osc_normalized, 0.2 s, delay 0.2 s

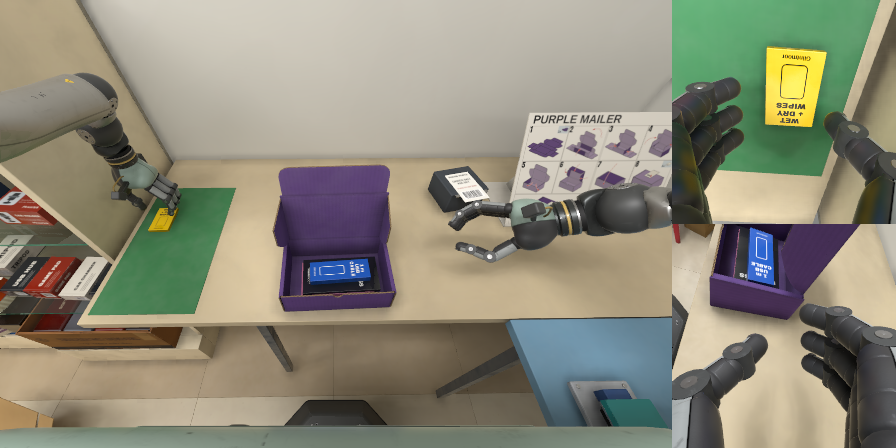R 455 -253 170, 19 83 -53, 90 7 43, 26, tips 0 -22 145, 23 21 147, 0 21 147, -23 21 147. L 642 492 63, 1 1 -100, -3 100 0, 65, tips 0 42 145, 23 -41 147, 0 -41 147, -23 -41 147. Base. Head 0 50. Camera 131 0 594, 64 0 -77, 0 -100 0

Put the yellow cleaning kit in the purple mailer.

[0.001, 0.002, 0.000, 0.000, 0.000, 0.000, 0.59, 0.000, 0.000, 0.000, 0.000, 0.000, 0.000, 0.000, 0.000, 0.000, 0.000, 0.000, 0.000, -0.002, 0.007, -0.082, 0.000, 0.000, 0.000, -0.02, 0.000, 0.000, 0.000, 0.000, 0.000, 0.000, 0.000, 0.000, 0.000, 0.000, 0.000, 0.000, 0.000, 0.000, 0.000, 0.000, 0.000]
